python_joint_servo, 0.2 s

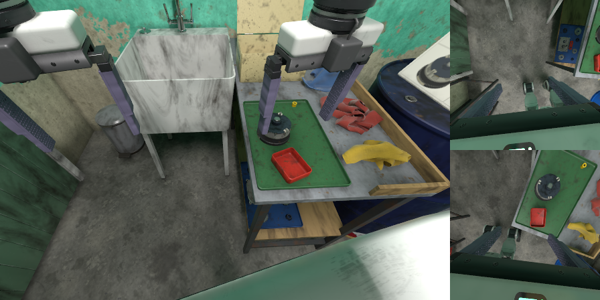R joints 121 56 -98 117 -66 98 -119, 373 -235 238, 0 0 -100, 0 -100 0, 128. L joints 116 35 -92 101 -67 98 -112, 419 135 259, 0 0 -100, 0 -100 0, 128. Torso joints 327. Camera 143 -21 490, 60 -18 -78, -28 -96 0
right.servo_j([2.116, 0.972, -1.715, 2.036, -1.159, 1.708, -2.069])
right.gripper.move(0.128)
left.servo_j([2.019, 0.609, -1.603, 1.766, -1.163, 1.716, -1.960])
left.gripper.move(0.128)
torso.move(0.327)

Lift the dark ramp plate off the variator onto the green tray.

right.servo_j([2.092, 0.975, -1.724, 1.988, -1.191, 1.708, -2.113])
right.gripper.move(0.088)
left.servo_j([2.019, 0.608, -1.603, 1.765, -1.163, 1.716, -1.961])
